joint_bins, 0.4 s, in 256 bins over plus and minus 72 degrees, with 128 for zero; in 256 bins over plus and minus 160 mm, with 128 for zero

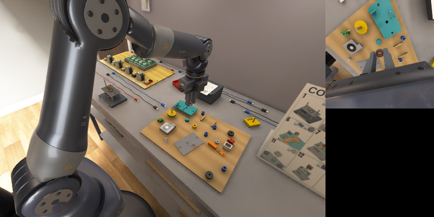R joints 12 38 70 0 72 -82, 562 -107 123, 0 0 -100, 94 -34 0, 21. Torso joints 438. Base. Camera 99 -297 522, 60 44 -67, 58 -81 0

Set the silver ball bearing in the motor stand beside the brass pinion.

110 119 138 128 127 145 0 128 128 128 128
